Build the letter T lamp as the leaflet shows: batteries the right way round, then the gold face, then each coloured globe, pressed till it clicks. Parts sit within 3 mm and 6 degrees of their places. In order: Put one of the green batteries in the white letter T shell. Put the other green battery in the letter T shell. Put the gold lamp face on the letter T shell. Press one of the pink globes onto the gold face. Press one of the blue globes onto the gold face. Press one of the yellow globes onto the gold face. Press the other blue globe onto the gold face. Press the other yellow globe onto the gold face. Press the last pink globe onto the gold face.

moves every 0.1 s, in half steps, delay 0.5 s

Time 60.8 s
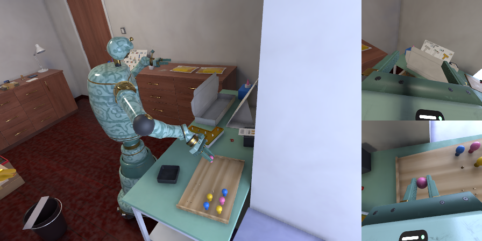C531 R522695476567570474463500407025e451614444 L466620697598508484485493401110e353654685

R507500605500480500500
R507500605500480500500e551518557
R506500607500480500500e550512559
R506500607500480500500
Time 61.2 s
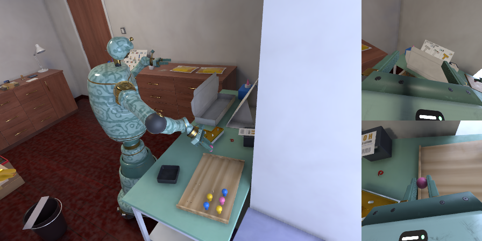C531 R524696500570570484478500402025e462618452 L466621697598508484485493401110e353654685

R509500606502478501500
R509500606502478501500
R513500605500480500500
R515502599500482500500
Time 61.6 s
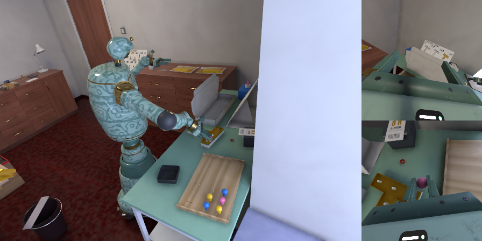C531 R526696523571570495493499400025e474622464 L466621697598508484485493401110e353654685

R517504573502486501500
R519504545502490501500e513498535
R512502518e508494517
R503500503
